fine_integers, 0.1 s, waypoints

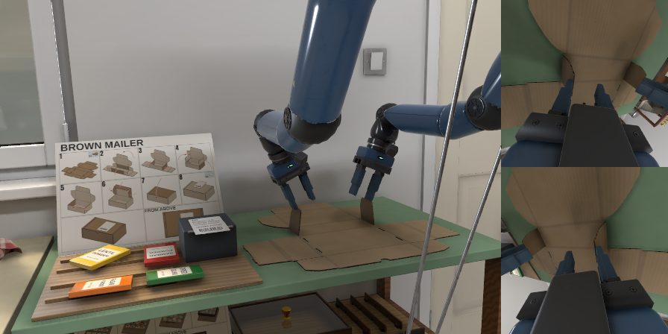R 599 -87 90, 0 39 -92, 0 -92 -39, 43. L 599 91 90, 1 -39 -92, 0 -92 39, 43. Base. Camera -428 517 376, 95 -27 -17, -28 -96 -4
59853,-8732,9022,-27463,-14,-42,4282,59920,9067,9046,27429,17,109,4337,0,0,0

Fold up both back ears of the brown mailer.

59835,-5033,5768,-26870,-3,-7,4377,59974,5339,5766,26810,36,54,4430,-29,7,-1
